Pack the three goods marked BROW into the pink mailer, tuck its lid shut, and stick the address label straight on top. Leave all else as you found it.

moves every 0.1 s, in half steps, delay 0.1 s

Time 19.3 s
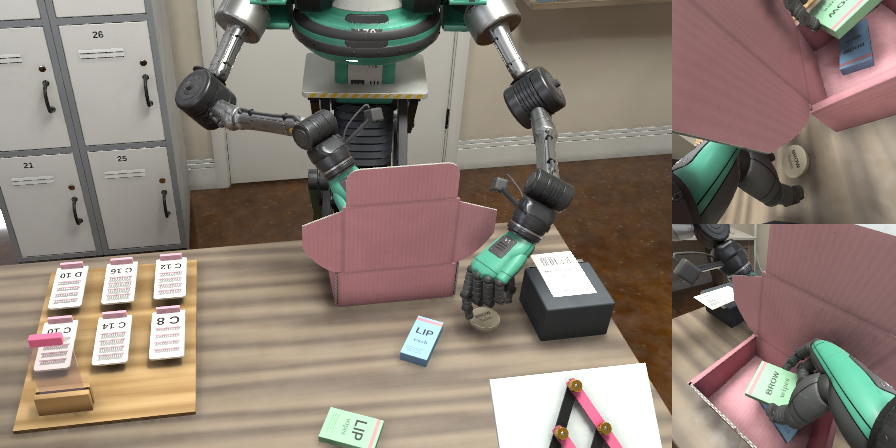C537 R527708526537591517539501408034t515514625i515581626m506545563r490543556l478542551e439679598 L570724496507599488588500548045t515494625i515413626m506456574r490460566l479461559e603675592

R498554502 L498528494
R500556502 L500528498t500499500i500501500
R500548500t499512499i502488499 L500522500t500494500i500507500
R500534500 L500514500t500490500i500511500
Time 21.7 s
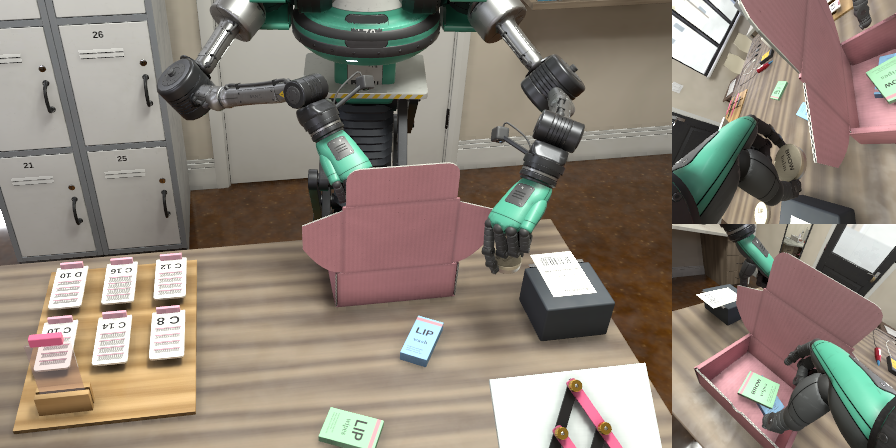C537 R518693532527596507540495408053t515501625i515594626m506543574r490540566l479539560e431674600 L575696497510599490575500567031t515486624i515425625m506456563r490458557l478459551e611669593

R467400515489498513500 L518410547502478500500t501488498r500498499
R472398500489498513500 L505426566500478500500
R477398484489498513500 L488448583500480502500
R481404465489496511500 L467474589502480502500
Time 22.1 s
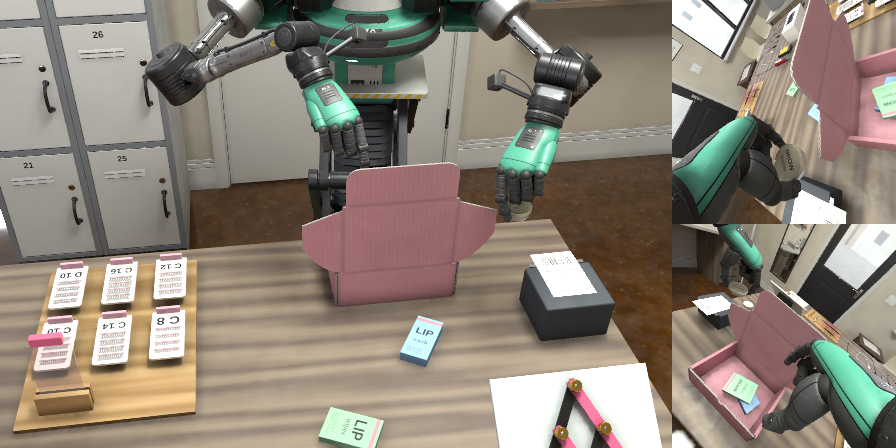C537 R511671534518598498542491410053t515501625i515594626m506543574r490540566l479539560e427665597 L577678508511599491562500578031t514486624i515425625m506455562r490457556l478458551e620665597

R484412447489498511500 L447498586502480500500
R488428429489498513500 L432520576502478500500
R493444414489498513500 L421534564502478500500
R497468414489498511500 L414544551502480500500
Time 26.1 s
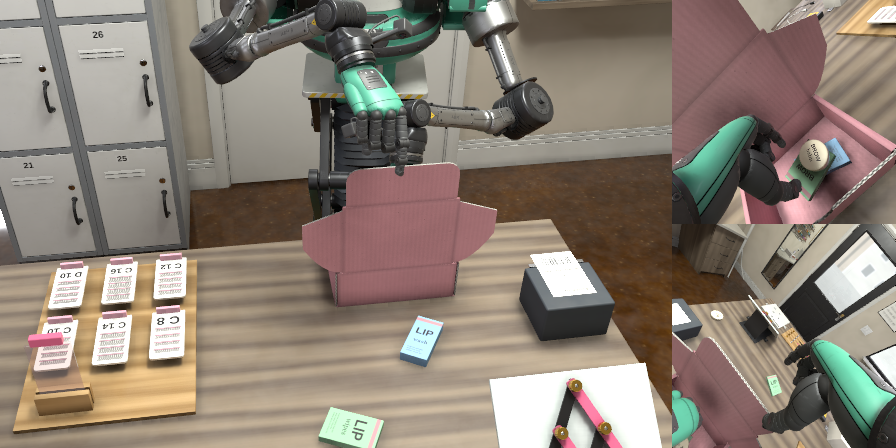C537 R524654501501599484547485413053t515501625i515594626m506543574r490540566l479539560e453645581 L531710527494600499506501600032t515485624i515421626m506457574r490460566l478461559e600686600

L557476510500490532500t500501500m500500501r500500501
L559482509500488532500t500503500l500500501e562500549
R500500500 L561490511500488532500
L563498511498490532500
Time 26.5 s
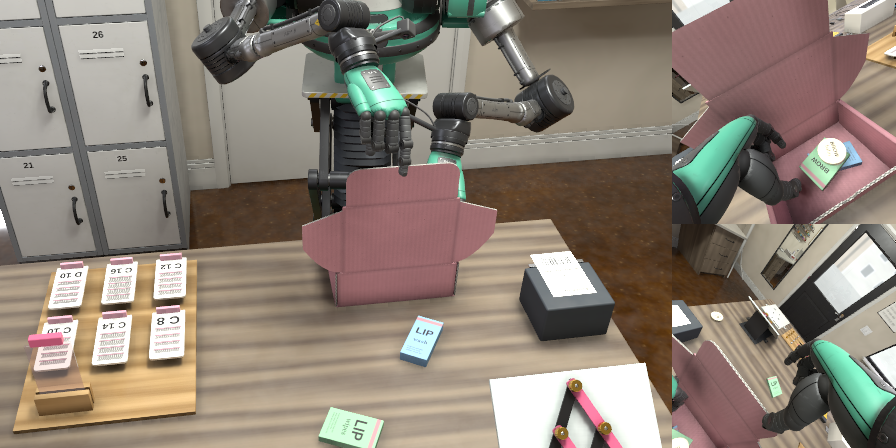C537 R524654501502599483547485413053t515501625i515594626m506543574r490540566l479539560e454645581 L543705529470595497497502600032t515486624i515421626m506457574r490460566l479461559e614687610

L563506511498490532500
L559512511500490532500
L547512510500492526500
L535510507499494518500
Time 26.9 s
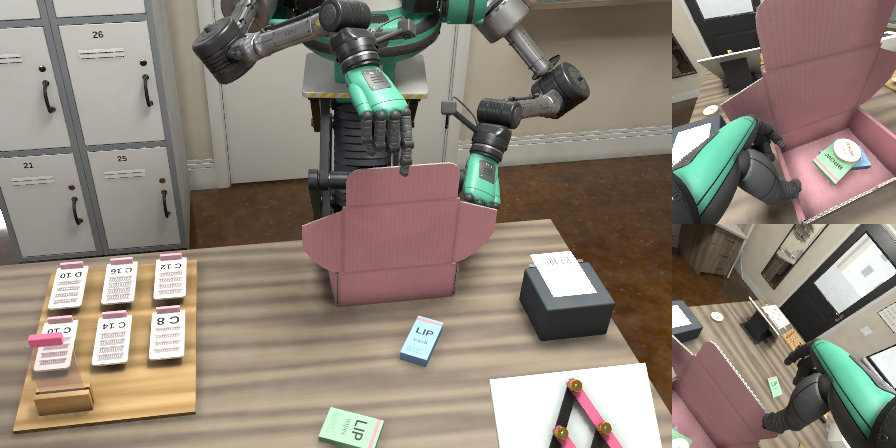C537 R525654501502599483547485413053t515501625i515594626m506543574r490540566l479539560e454645581 L555707531449586494489501599032t515486624i515421626m506457575r490460566l479461560e625687624

L520508504499496512500
L508504501
hold
hold
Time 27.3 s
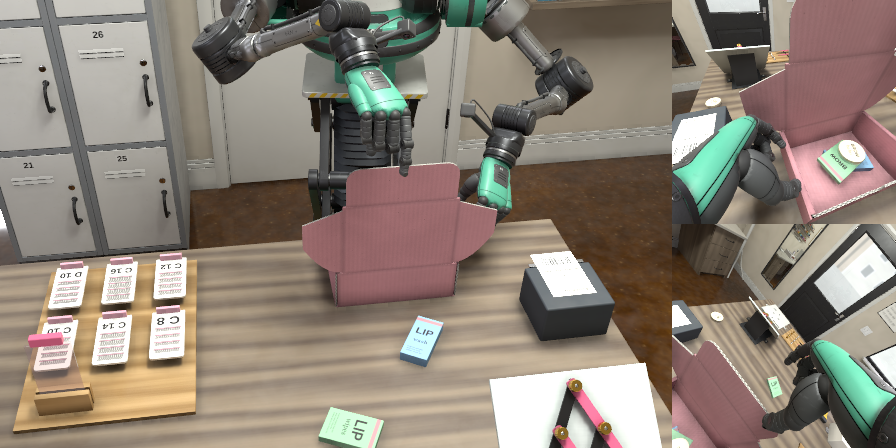C537 R525654501502599483547485413053t515501625i515594626m506543574r490540566l479539560e454645581 L559708532442581492487500599032t515486624i515421626m506457575r490460566l479461560e629687630

hold
R500520502 L494510498
R500544504 L488522499
R496560504 L488524499
R494562504498502498500t500501500i500498500 L494520498
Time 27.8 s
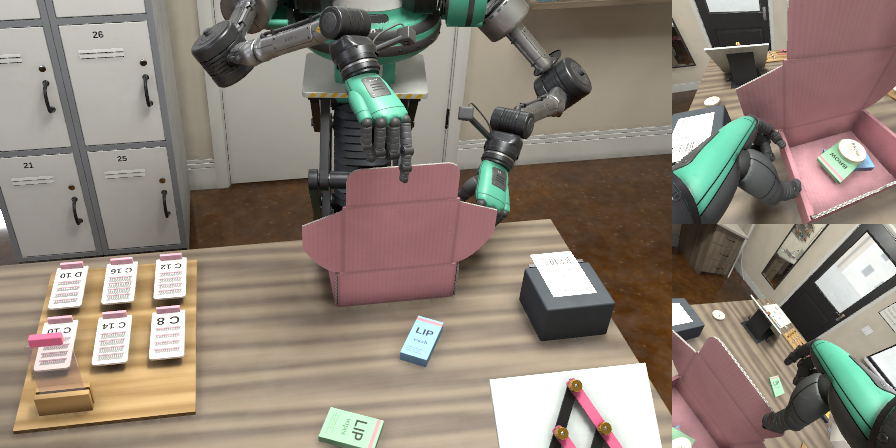C537 R525659502502599483547484413053t515501625i515594626m506543574r490540566l479539560e453648582 L557710532443581492487500599032t515486624i515421626m506457575r490460566l479461560e628688630

R498560502t500504500i500496500 L498512500
R498556502e487524507
R498550498t500503500i499496500 Lt498499500
R500542498t500501500i500499500
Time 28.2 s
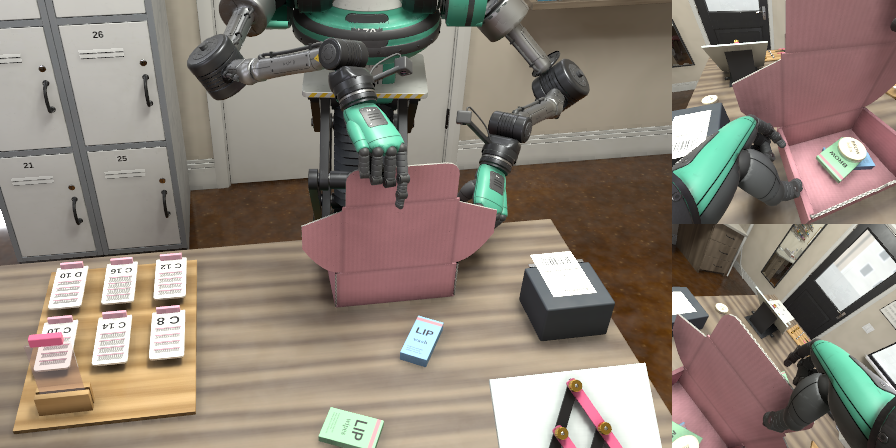C537 R524672503502598482546483413048t515504625i515590626m506543574r490540566l479539560e450655584 L557711531442581492487500599033t517486624i515420626m506457575r490460566l479461560e627688630

R500526494494500500500t500505500i500494500m500500499r500500499l500501499
R500512494486500499500t500508500i500493500m500500497r500500497l500500497 Lt497499501
R498502500476500496500t500500499i500500499m500500501r499500500l500500501
R497496510467498495500t500503500i500498500m500500501r500500501l500500501
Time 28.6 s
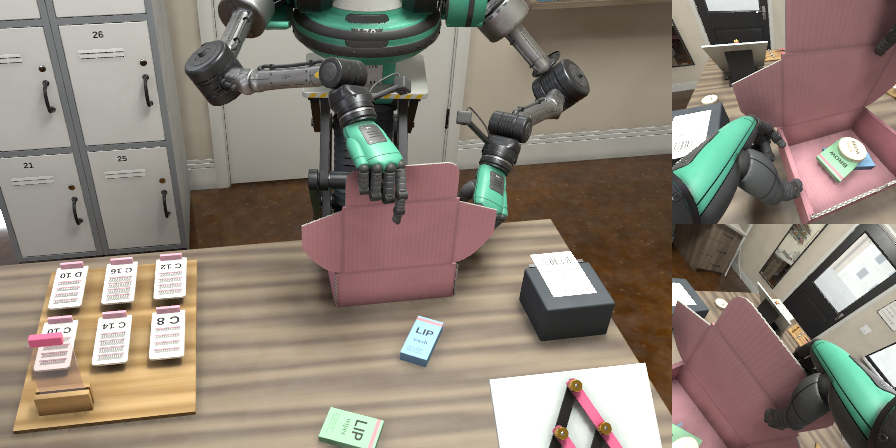C537 R524678502502597477546479414040t515509625i515584626m506544573r490540565l479539558e448659585 L557711531442581492487500599033t516486624i515421625m506457575r490460566l479461560e627688630

R493494515463500495500i500497500
R493494515461500495500t500508500i500491500m500500498r500501498l500500498 Lt496499500
R495496514461500495500t500511499i501489499m500500497r500500497l501500497 L496512500t496499499
R495498514461498493500t499508500i500495500r500500497
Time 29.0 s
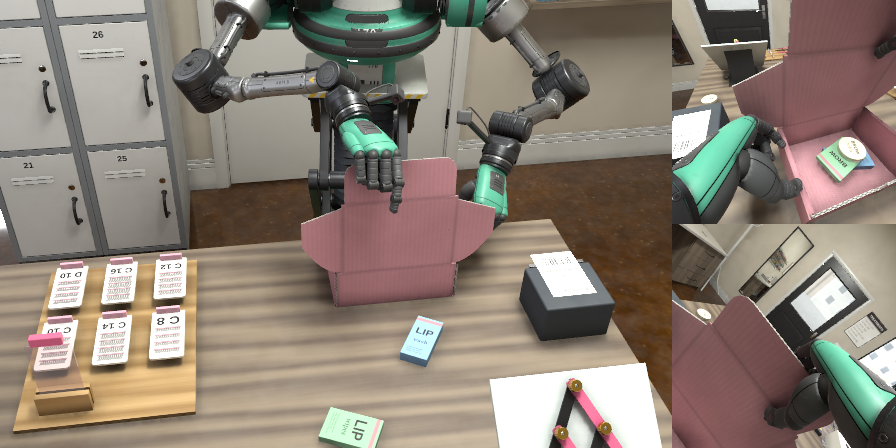C537 R523676504506588453545455423038t516509625i515580625m506544574r490540565l479539559e440666590 L557711531442581493487500599032t516486625i515421625m506457575r490460566l479461560e627688630

R495500514459498493500t499506500m500500497r500500497l501501497
R495502514459500495500i500502500m500500497r500500497 Lt499500500
R497506514459500495500m500500497r500500497l500500498e491548539 Lt502501500
R499508512459500493500m500500497r500500497l500501498e497552542 Li499499500
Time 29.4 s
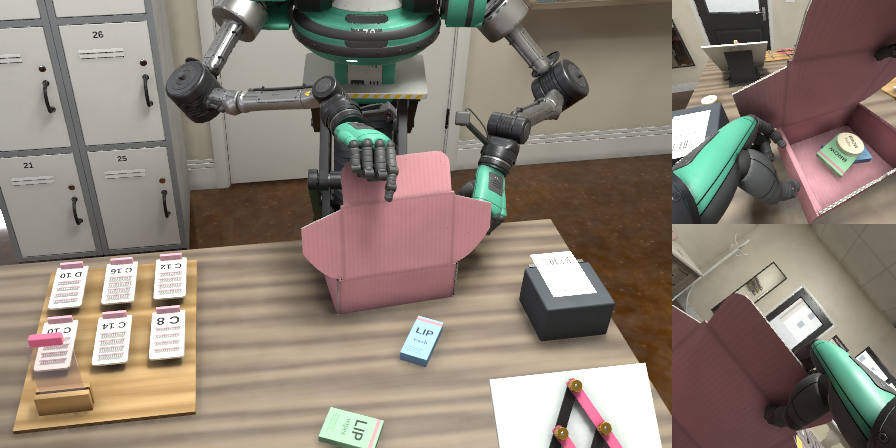C537 R522676506509571430543434439035t517510625i515575625m506544570r490541562l479540555e435676598 L557712531442581491487501599031t513485624i516421625m506457575r490460566l479461560e627689630

R497514512459500493500m500500497r500501498e506560548
R497520510458502495500e516566553
R497526508458502495500e524566554 Li498500500
R496530506459500495500
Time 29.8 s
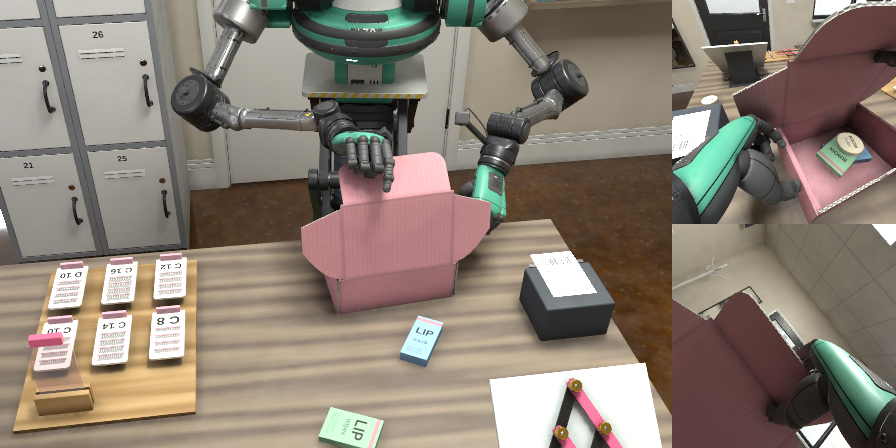C537 R522676509512546412540417461032t516514624i516576625m506546568r490542559l479541553e436687607 L557712531442581491486501599032t515486624i516420625m506457575r490460566l479461560e627688631

R498534504461500495500t500507500i500494500
R500532502469500494500t500507499i500493499
R502512500494500498500t500508499i500492499m501498499r500500499
R502488496520502502500t501508499i500493499
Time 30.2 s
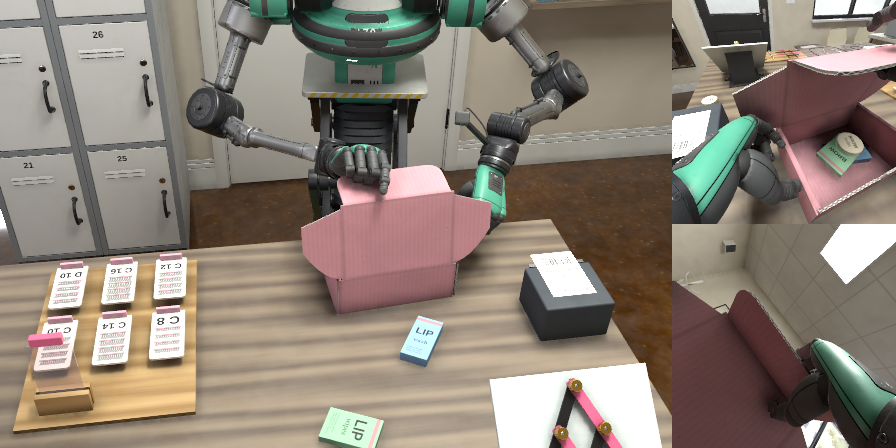C537 R521681511513522403537408485024t514520624i516571625m506546567r490542559l479541553e441696616 L557712531442581491487502599032t515486624i515420625m506457575r490460566l479461560e627689631

R502474494532502503500t501504500i500498500m500499500r499500500l500500501
R506472494537500505500t500500501i500504501m500498504r500499504l500500503
R505474490537500505500t500492501i500512502m500500505l501498505
R503478486539500505500t500497500i500506501m500501504l501498505 L500506500t500498500i500502500
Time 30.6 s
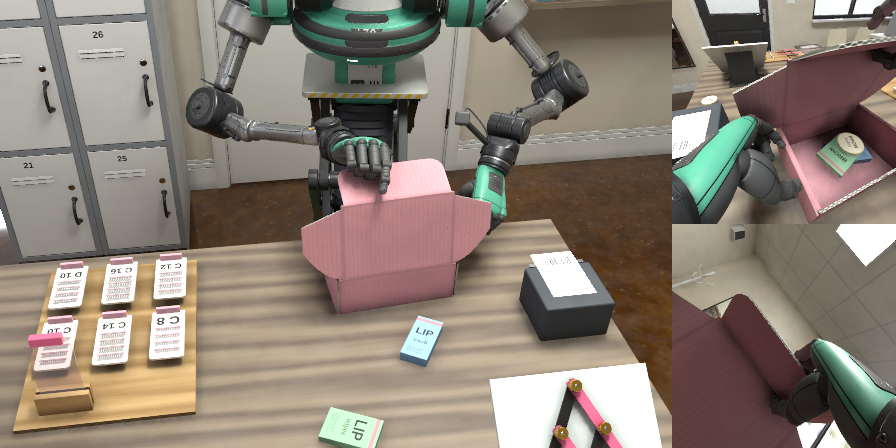C537 R522677510512541410539414466018t515523624i516568624m506544567r490541560l478541554e440694613 L557712531442581491486502599032t515486624i515421625m506457575r490460566l479461560e627689631

R503482484541500507500t500493500i500507500m500501504r500500502 L504490502t500499500
R503486482541500507500t500493500i500506500m500500504r500500502l500500502e492434446 L510470503504502502500t501494500i501506500m500500499r500500499l500500499
R485486491526500504500i499506500m500499503e482452471 L516440499501504508500t501490499i501510499m500500497r500500497l501500497
R462486503512498501500t500504500i499498500r500499502e464474501 L520418496499506514500t501488498i501512498
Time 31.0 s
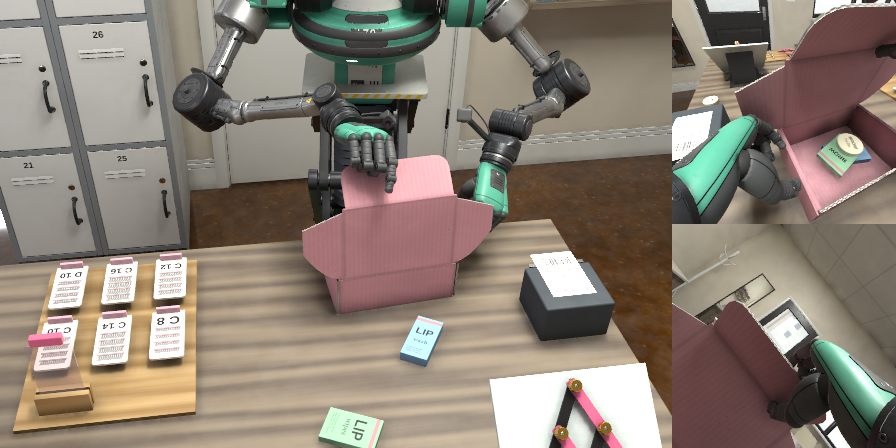C537 R522674507509566425542429443031t515515624i516578625m506545573r490541564l479539559e437681601 L558709532442581492487500599029t515484624i515423625m506457574r490460566l479461559e628687630

R455490510510498493500t500505500i500497500m500499500e459484513 L529406492499506518500t500502500i500499500m500500501r500500501l500500501
R463494509517498487500t501509499i501493499m500499498r500500499l500500499 L539402485500508520500t499505501l500500502
R470500506523496482500t500512498i501489498m500500497r500500497l500500497 L550412466500508522500
R472502504527496480500t501512498i501489498m500500497l501500497 L556428445500508522500l500500501
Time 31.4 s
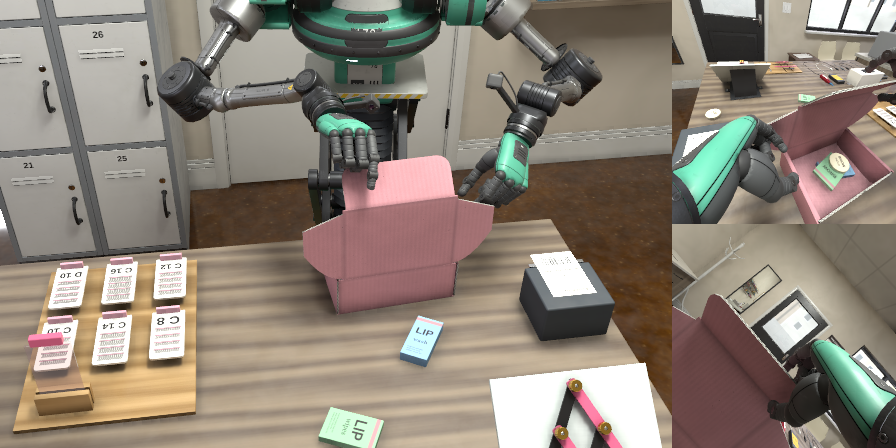C537 R515672509513573433541434437026t515519624i515576625m506544574r490540565l479539560e430676602 L563689530432573495492499600022t515479624i515428625m506457574r490460565l479461559e632681628

R472504504530496478500t499497501i499502501m500500502r500500502l500500501 L543456428500508520500
R472504502530496478500r500500502l500500502 L526486420499506518500
R470504498529496480500m500500502 L509506431499504514500
R470504496529494480500t500497500r500500501 L500514450499502510500
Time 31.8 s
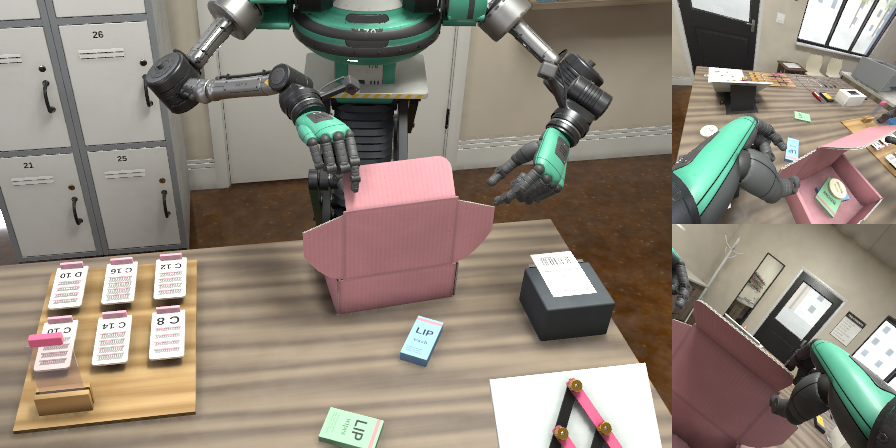C537 R509673511527582450533443425021t515522624i515573625m506543574r490540565l479539559e424672604 L572679515422562499498499600025t515481624i515426625m506457574r490460566l478461560e628679617

R471506494530494478500 L498512472
R473506490530496478500 L499506490500500502500
R475506486528496478500
R475508484529496480500
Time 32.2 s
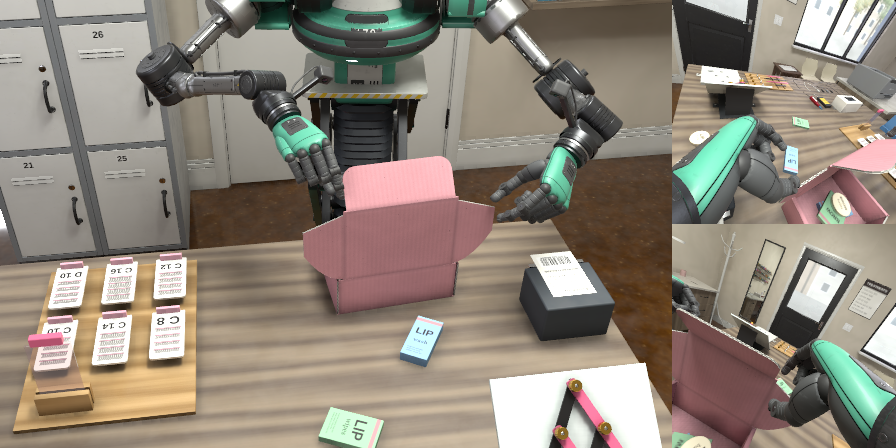C537 R504675510543585469527456415024t515520624i515574626m506544574r491540566l479539559e420669605 L572681508419558500499499600025t515481624i515426625m506457574r490460566l478461560e623680612

R476508480529496480500
R478508478530496478500
R480510477530496478500
R482510477529496480500
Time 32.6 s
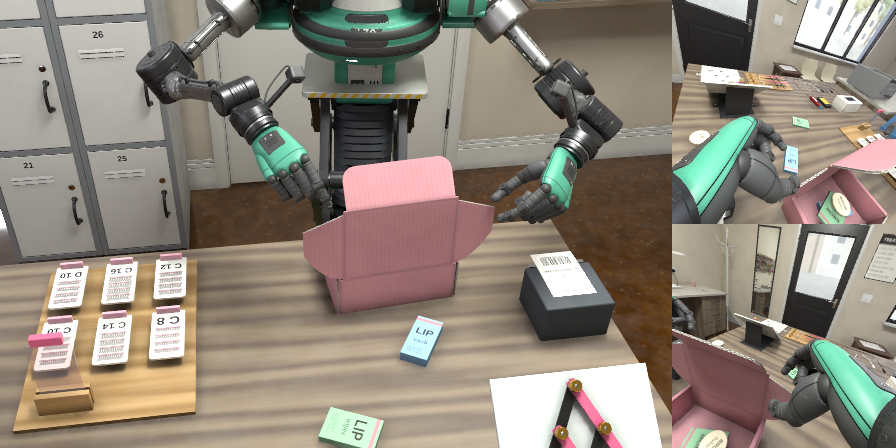C537 R499677506557581489524471407024t515520624i515574626m506544574r491540566l479539559e421667603 L572681508419558500499499600025t515481624i515426625m506457574r490460566l478461560e623680612

R484510477529496480500
R486512475528496478500
R486514477527496480500
R488512479527496480500
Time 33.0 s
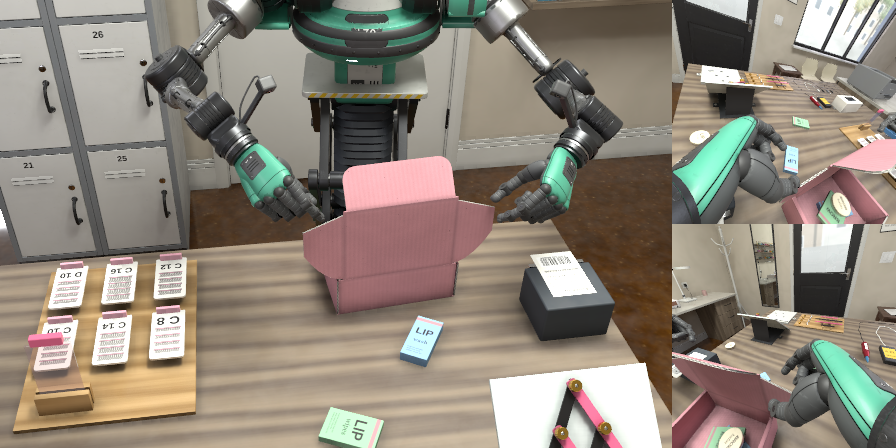C537 R496679502570571508523488404024t515520624i515574626m506544574r491540566l479539559e427667598 L572681508419558500499499600025t515481624i515426625m506457574r490460566l478461560e623680612

R491510483521496484500
R493510489515498489500
hold
hold
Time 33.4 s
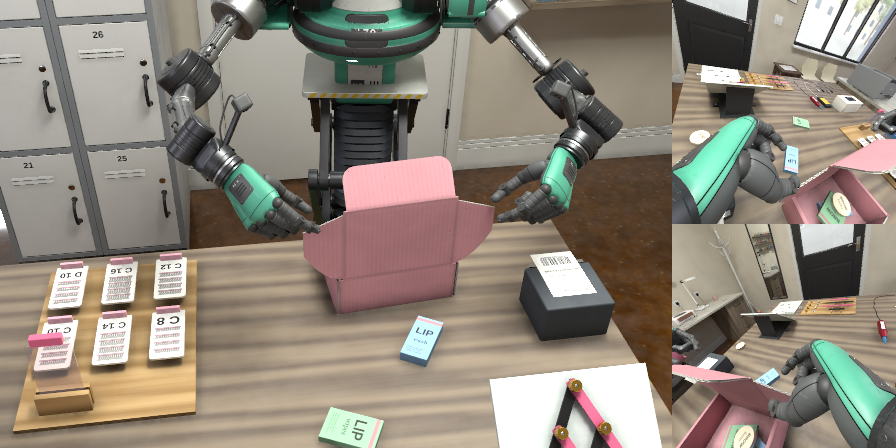C537 R494681498578560521525500403024t515520624i515574626m506544574r491540566l479539559e434666593 L572681508419558500499499600025t515481624i515426625m506457574r490460566l478461560e623680612

R500500500500500500500
hold
hold
R507500489498494500500 L492504507496492498500
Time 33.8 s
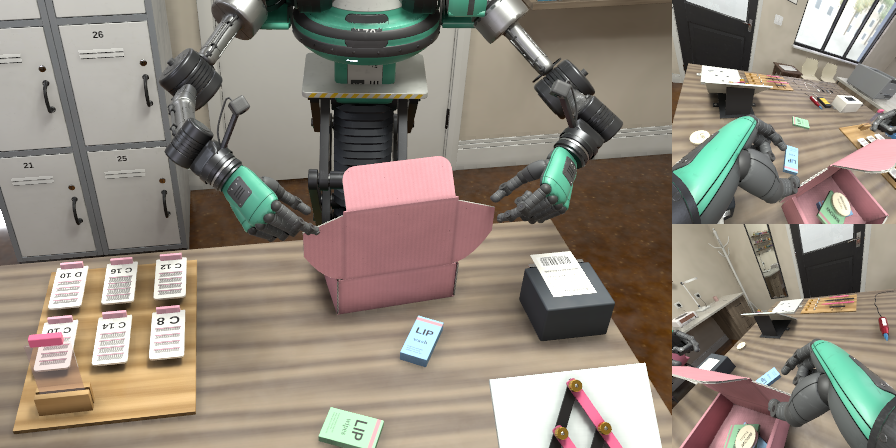C537 R494681498578559521525501403024t515520624i515574626m506544574r491540566l479539559e434666593 L572681508419558500499499600025t515481624i515426625m506457574r490460566l478461560e623680612

R516504479494488498500 L485510513494486498500
R533514485494488498500 L471518510494488500500
R542526499496492500500 L458528503496494500500
R545532509 L450534500
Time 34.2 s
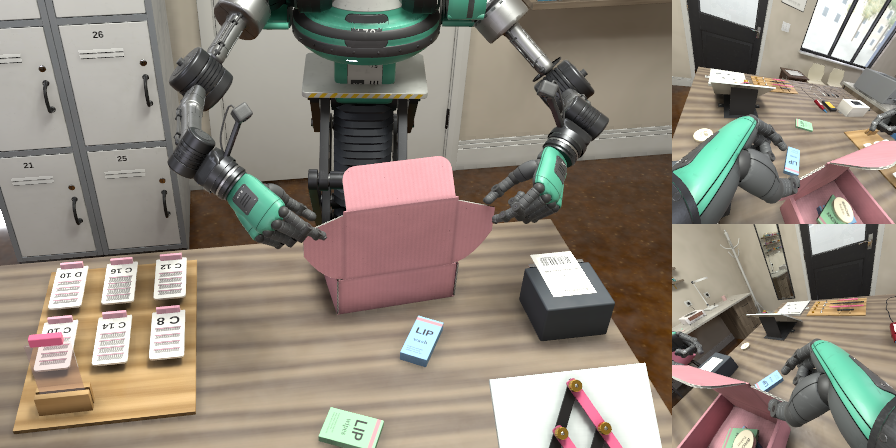C537 R498682496577559525532498405024t515520624i515574626m506544574r491540566l479539559e441664589 L569683510419558492492502600025t515481624i515426625m506457574r490460566l478461560e624683616

R543536513 L450538496
R539532513500500500500 L458528495
R529522510500502500500t500502500i500497500e496514506 L470522496500496500500t500497500i500502500
R513512507500516500500t501505499i501495499e473516518 L488514501500484500500t500496500
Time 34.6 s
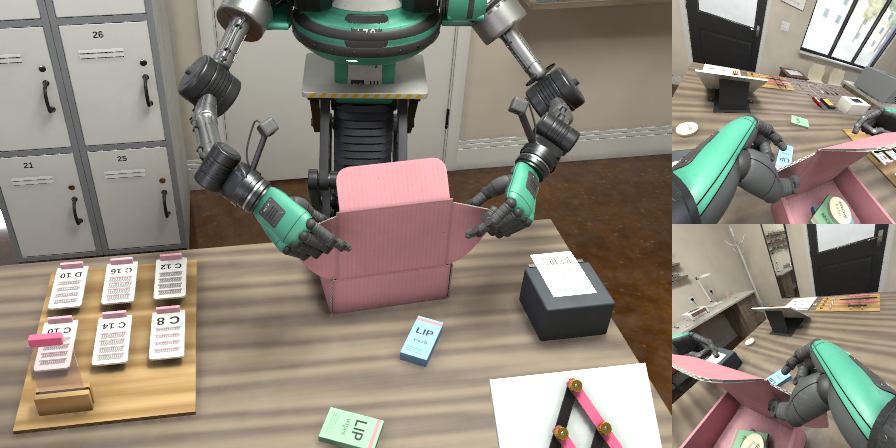C537 R507690498576559525533497406025t515519624i515574626m506544574r491540566l479539559e444668590 L559690509419558491491502600025t515481624i515426625m506457574r490460566l478461560e620687616

R496502504500530500500t500502500i500497500e454522532 L500504504500470500500t500492499i500507499m500500497r500500498l500499498
R490498507500536498500t500501500i500498500 L505498510500464500500t500497500i500503500m500499500r499500500l501500500
R491500511500538498500t500504499i500495499m500500499r500500499l500500499 L503500514500462502500t500497500i500502500r499500500
R493500511500540498500t501510498i501490498m500500497r500500497l500500497 L503498512500460502500t500494499i500504499m500500499r500500499l500500499
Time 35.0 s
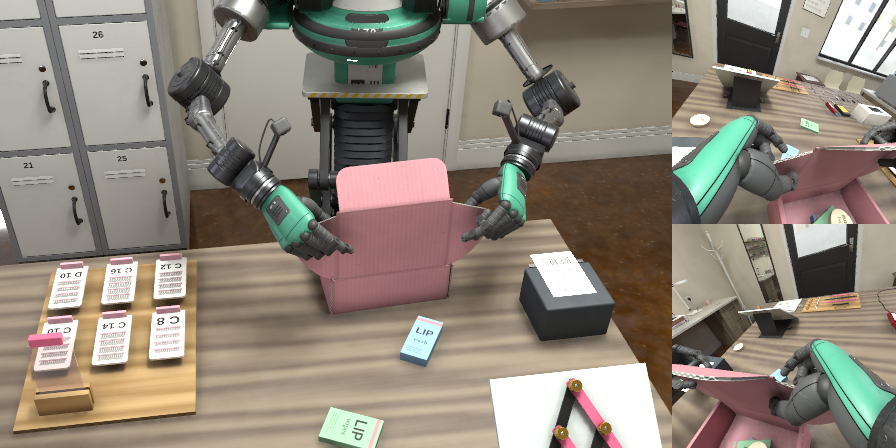C537 R508691498580559511516498401020t515522624i515571625m506544574r491540566l479539559e436672596 L558692509422558477473502596017t515476624i515431625m506457572r490460565l479461559e619690620

R495498508500540498500t501511498i501490498m500500497l501500497 L503500510500460500500t501489497i501509498m500500497r501500497l500500497
R494498506500538498500i501493499m500500497r500500497 L503500508500460500500t501490498l501500497
R494500506500538498500t500498501i499507502m500500502r500500502l500500502 L503500508500460500500t501489498i501506499m500500497r500500497l501499497
R494500506500540498500t499497501m500500502l500500502 L503500508500460500500t499503501i499493502m500500502r500500502l500500502
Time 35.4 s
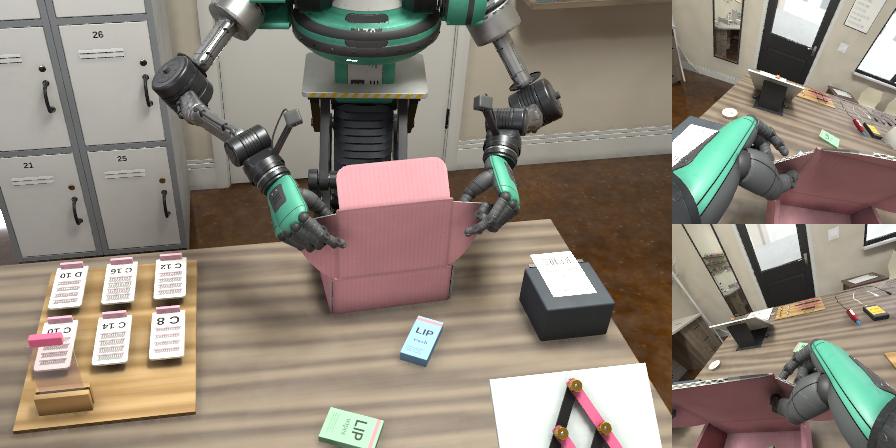C537 R507691499580559488487497401010t516527623i516561623m507543571r490541563l479539557e428674602 L559692511432558455446502584011t516473624i516438623m506456571r490459564l479461557e612697625

R495498508500542498500t499497501r499500503 L501498508500460500500m500500502l500501502
R499498508500540498500m500500502r499500503l500500502 L497500510500460500500t499505501r500501504l500501503
R503500508500540498500r500500501 L491500509500462500500t499503500m500500502l500500502
R511500511500542498500l500499501 L485500507500462500500m500500502r500501502e439516491
